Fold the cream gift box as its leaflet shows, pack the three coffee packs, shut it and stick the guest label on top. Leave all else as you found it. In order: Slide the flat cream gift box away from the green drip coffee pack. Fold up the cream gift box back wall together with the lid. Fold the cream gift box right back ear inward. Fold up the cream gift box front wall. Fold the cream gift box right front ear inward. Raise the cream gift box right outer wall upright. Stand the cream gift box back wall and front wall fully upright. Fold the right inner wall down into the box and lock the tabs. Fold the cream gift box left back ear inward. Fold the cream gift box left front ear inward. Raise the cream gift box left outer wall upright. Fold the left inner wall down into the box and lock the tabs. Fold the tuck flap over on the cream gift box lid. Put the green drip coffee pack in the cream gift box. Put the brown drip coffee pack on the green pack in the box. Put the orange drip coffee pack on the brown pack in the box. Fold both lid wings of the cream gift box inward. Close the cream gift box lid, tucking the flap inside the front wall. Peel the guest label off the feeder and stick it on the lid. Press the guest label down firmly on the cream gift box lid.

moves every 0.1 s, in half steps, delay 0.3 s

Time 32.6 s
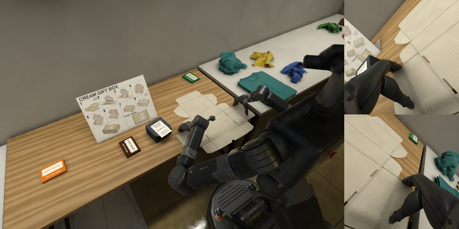C545 R608727483503600495450506586096t515488623i521606624m504606625r487607622l472604602e684703427 L516727429497600491551494414096t515512623i521394624m504394625r487393622l472396602e504687338

Le582556510
Le586552514
Le590546519
Le593540523
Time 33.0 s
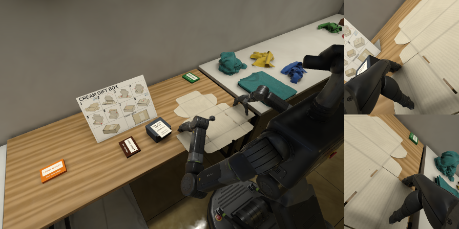C545 R608727483503600495450506586096t515488623i521606624m504606625r487607622l472604602e684703427 L516727429497600491551494414096t515512623i521394624m504394625r487393622l472396602e522702338

Le596534529
Rm499497500 Lm500501501e584526529
hold
L499502497
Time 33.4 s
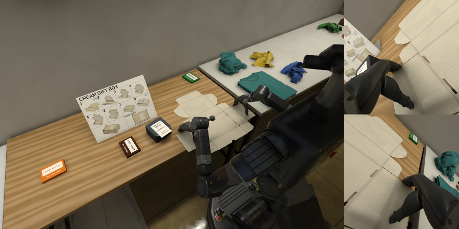C545 R608727483503600495450506586096t515488623i521606624m504606626r487607622l472604602e684703427 L516727429497600491551494414096t515512623i521394624m504394625r487393622l472396602e540710342

Rm500498501
Rm500498501 Lm501501500
hold
R500496500t500502501i500497501m500496500r500497500l500498501 L498498499t500498501i500503501m500503500r500503500l500502501
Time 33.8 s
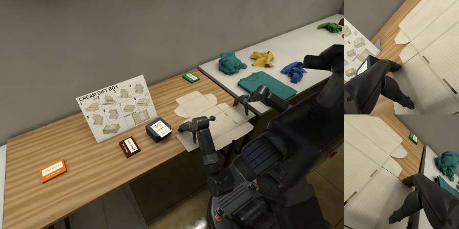C545 R608727483503600495450506586096t515488623i521606624m504605625r487607622l472604602e684703427 L516727429497600491551494414096t515512623i521394624m504394626r487393622l472396602e546712344

R496470507t500508501i500492501m500491500r500492500l500494503 L495470509t500492501i500508501m500508500r500508500l500506503e471488515
R494440515497500501500t500512501i500489501m500488500r500488500l500492504 L491440511501502498500t500488501i499500500m500512500r500512500l500508504e440478517
R502424524495500518500t500513501i500488500m500488500r500488500 L497430485517508503500t500487501i500496499m500512500r500512500e443484467
R515428534489502535500i500489500m500488500r500488500l501495502 L512446447533516507500m500512500r500512500l500505502e477500399
R523444545486504549500i500488500m500488500r500488500l501493503 L519472421546522512500m500512500r500512500l501507503
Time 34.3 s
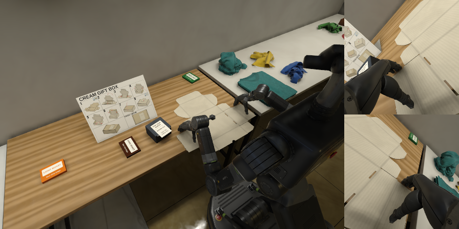C545 R608722484503600494450507586088t515494624i521597626m504597625r488598622l472599605e682702430 L516722430497600491550494414091t515506624i521399625m504402625r488401622l472401605e540710346

R522460554483508555500t500503498i500488500m500488500r500488500l500488503 L519492414552524513500t500497498m500512500r500512500l501512503
R515478555479512550500t500508499i500489500m500488500r500488500l500485502 L514508414552524513500t500492499m500512500r500512500l500515502
R507486552475518543500t500510500i500494500m500495500r500494500l500488500 L513514416550524512500t500490500m500510500r500507500l500512500
R498494547471522534500t500512500i500495500m500495500r500495500l500492499 L521510415549524511500t500489500m500505500r500505500l500508499
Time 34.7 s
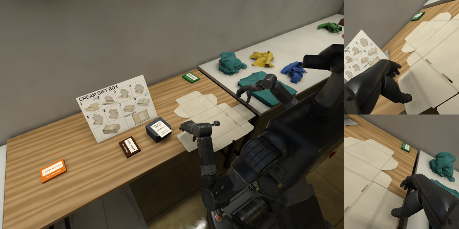C545 R610711491478597486450501587065t515504625i521584626m504583625r488585622l473592608e685700431 L518715420491598515540518410077t515496625i521394624m504415625r488415622l472408608e538710328

R492500542467526525500t500507500i500499500m500499500r500496500 L536502412547524511500t500489500m500503500r500503500
R489504535462528518500t501510499i500492499m500495499r500497500l500498500 L555502416547524511500t500495500i500505502m500502500r500492500l500491500
R487508532458532513500t500501500i500498500m500499500 L576514431549524507500t500502500i500501500m500501500r500499500l500497501
R483512530454534508500t500503500i500498500m500499500 L595528446549526503500t500498500i500505501r500503500l500503500
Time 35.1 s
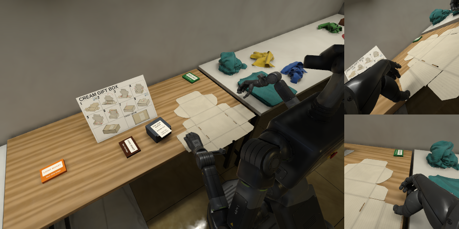C545 R610708501449582475462505592044t515516624i521575626m504574625r488575622l473576609e683701431 L522716404489586550522551417059t515485624i521394624m504426625r488425622l473424609e546699289

R481514526451536505500t500515497i500493499m500496499 L603536460546528501500i500509500r500505500l500504500
R477514524451536502500t500501500i500501500m500501500 L606542471544528500500i500514500r500503500l500503500
R478514522452534500500m500501500 L605548477544528500500i500511500l500502500
R479514520452534500500 L600550494541526500500i500511500r500501500
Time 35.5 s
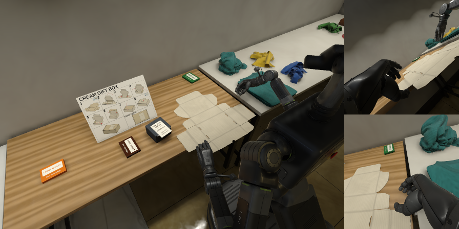C545 R606709507434566464484535592031t515524624i521569625m504571625r488573622l472575609e673700436 L541719392498561579504579439051t515480624i521402626m504428625r488426622l473423609e542678269

R480514519452534500500 L589546530535520499500i500513500
R478514518452534500500 L573536566529514498500i500512500
R480514519452534500500 L553522592520508497500t500496500i500501500m500501500
R478514518452534500500 L536512599510504499500t501482496i500505499m500505499
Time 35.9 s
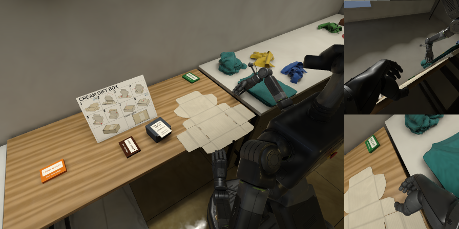C545 R602712511424552461505565576036t515521624i521572625m504572625r488573622l472575609e664697442 L562728391512537592496593464041t515479624i521418625m504428625r488427622l473425609e543689278

R478514518452534500500 L525504594505502498500t500501500i500504500m499500500
R477512517452534500500 L516502581i500505500m500498500
R479512516454534499500 L511500566
R479510513456530500500 L507500545m500499500
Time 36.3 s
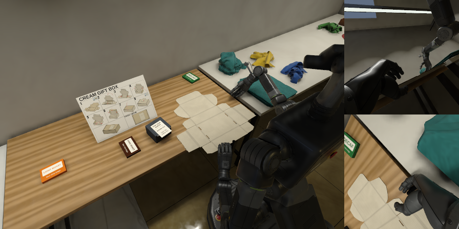C545 R598714514415540464518584551036t515521624i521572625m504572625r488573622l472575609e658695445 L570731408516527595496596473027t516469623i521424625m504430625r488427622l473425609e548700290

R482510511461528501500 L503500523t500501500
R485508510466524499500
R487506506473518499500
R490502506481514501500
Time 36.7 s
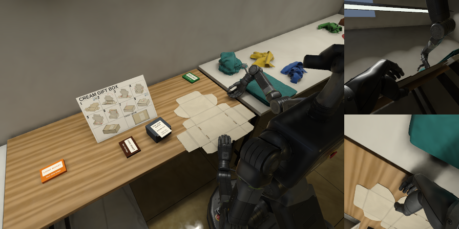C545 R593716518407528475525596512036t515521624i521572625m504572625r488573622l472575609e650688451 L572731421516526595497596474036t515479624i521427625m504428625r488427622l473425609e550707302

hold
hold
R500498500500500500500
hold
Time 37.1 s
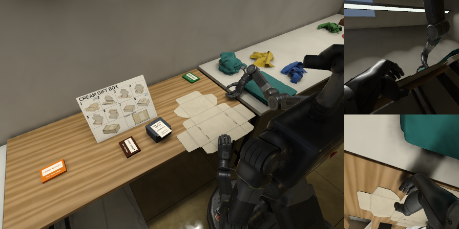C545 R591717520405524480526597495036t515521624i521572625m504572625r488573622l472575609e648685453 L572731421516526595497596474036t515479624i521427625m504428625r488427622l473425609e551707302

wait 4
R499500502
hold
hold
hold
L499498502502500501500t500496500i500504500m500504500r500505500l500504500
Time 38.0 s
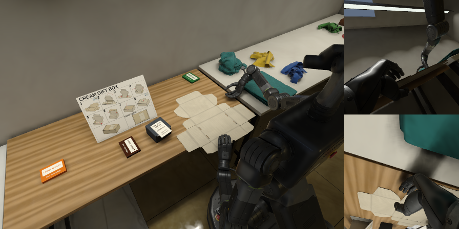C545 R591717520405524480526597495036t515521624i521572625m504572625r488573622l472575609e648685453 L572731421516526595497596474036t515479624i521427625m504428625r488427622l473425609e550707302

L499498502501500503500t500495500m500505500
Lt500495500i500505500m500505500r500505500l500504500
L498498499t500496500i500505500m500505500r500505500l500505500
Lt500496500i500505500m500505500r500505500l500505500
Lt500496500i500505500m500505500r500506500l500505500
Lt500496500i500505500m500505500r500506500l500505500
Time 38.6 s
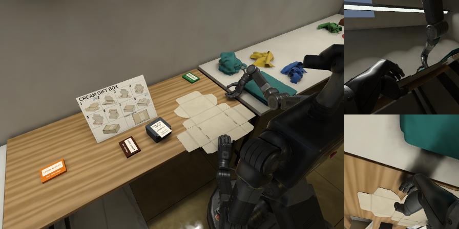C545 R591717520405524481526597495036t515521624i521572625m504572625r488573622l472575609e647685453 L572731421516526595495596474026t515474624i521432625m504433625r488432622l473430609e550707302

Lt500496500i500505500m500505500r500506500l500506500
Lt500496500i500505500m500505500r500506500l500506500
L504474493499500493500t499496500i500505500m500505500r500506500l500506500
L509438484495500484500t499496500i500505500m500505500r500506500l500506500
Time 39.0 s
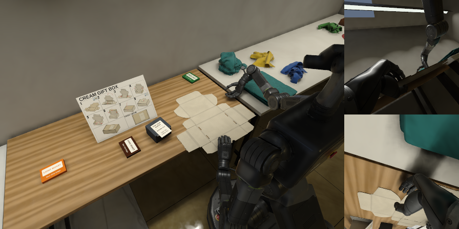C545 R591717520405524480526597495036t515521624i521572625m504572625r488573622l472575609e647685453 L572731421516526595495596474016t515470624i521438625m504438625r488439622l472435609e550707302

L510410478492502477500t500499500i500505500m500505500l500506500
R499498497 L512400475490502473500t500501500i500505500m500505500
R485504489 L511404476491502474500t501495498i500501499m500500499r500503500l500503500
R463512479 L510418478492502477500t501489497i500503498m500500499
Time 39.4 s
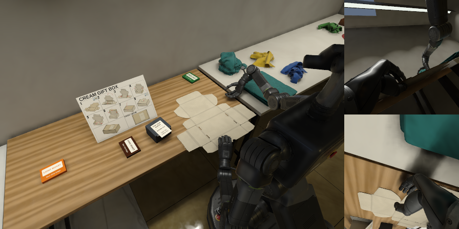C545 R591718520405524480526597495036t515521624i521572625m504572625r488573622l472575609e647685453 L573723419518527594502596472005t515465625i521445626m504446625r488447622l472444610e551704296

R444514468e489518482 L505446487497502485500t502484495i500504497m500501498r500503499
R434512463e496520482 L503474495499500493500
R435508461e502518485 Lt502486495i500504498m500502499r501505498l501501500
R435506461e500512488 Li499505498r501504498
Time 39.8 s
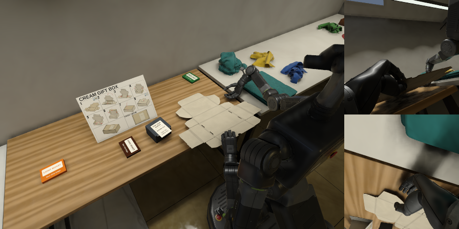C545 R586719517405524480526597495036t515521624i521572625m504572625r488573622l472575609e645687451 L576705414525530592518592465001t515464624i521449624m504447625r487448623l472448610e552700288

R442504465m500502501e500508491 Lt501487496
R447504468m500503501e493508492
R457504475m500503501
R463504479m500503500 Lr501503499
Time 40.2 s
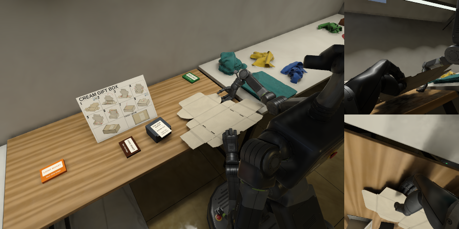C545 R573720510405525481526596495035t515521624i521572625m504570625r488573622l472575609e645689449 L576704414525529592519592466000t515462624i521449624m504448624r487449622l473449610e553700288

R475502488505498503500m500503500 L495514504502500501500
R483500497513494505500m500503500 L492536509505498507500
R487500502518494505500m500503500 L493554517507498511500
R490498506519494506500 L493558521509498512500
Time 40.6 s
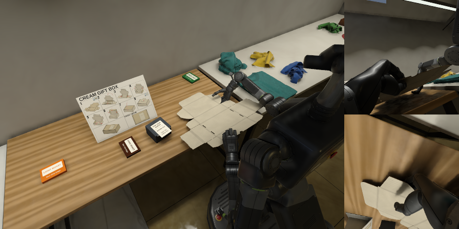C545 R565720505405525480526596496036t515521624i521572625m504571625r488573622l473575609e643690447 L576704414525529592519592466000t515462624i520449624m504448624r488449622l473449610e552700288

R492498507521494507500e515510494 L493556521509498512500
R491496504521494507500e522508498 L493556521511498513500
R491496504521496507500e520508497 L493556521511498513500
R491496504519496506500l498500500 L493556521509498512500
